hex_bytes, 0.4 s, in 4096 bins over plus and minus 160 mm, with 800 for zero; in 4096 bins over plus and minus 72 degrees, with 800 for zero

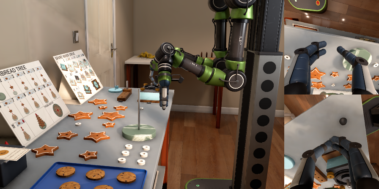R 95 391 1830, 0 100 0, 87 0 -49, 0, tips 0 -7 145, 12 8 147, -12 9 147. L 100 360 1227, 0 100 0, -6 0 -100, 27, tips 0 22 146, 12 -21 146, -12 -21 146. Base. Camera 1302, 0 25 97, 100 -1 0

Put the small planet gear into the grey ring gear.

8058047F4800800800FED800800800800800800800800800800800800800800800C91800800800800800800800800800800800800
